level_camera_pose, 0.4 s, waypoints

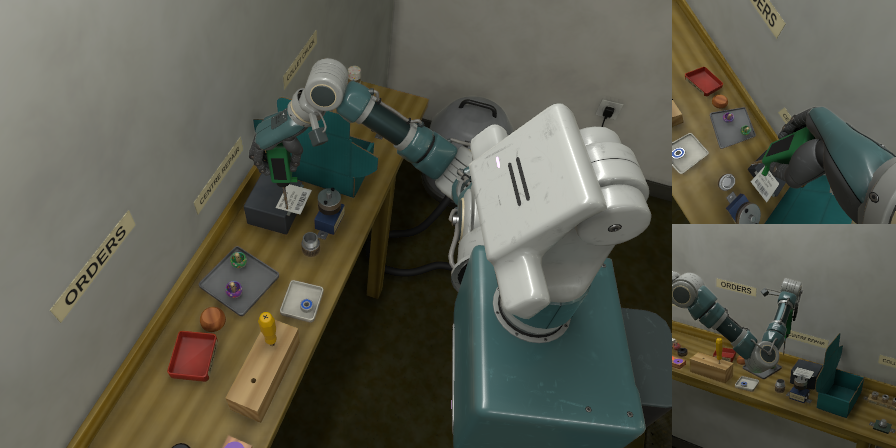R -117 876 789, 3 100 2, -100 3 -4, 35, tips 15 21 124, 21 72 125, 4 72 125, -13 71 122, -28 69 109. Base. Camera 1185, 0 81 59, 100 0 0
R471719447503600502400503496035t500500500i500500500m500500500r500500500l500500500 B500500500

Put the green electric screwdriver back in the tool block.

R453720430502600502400502505021t504543482i499474491m500486495r501493498
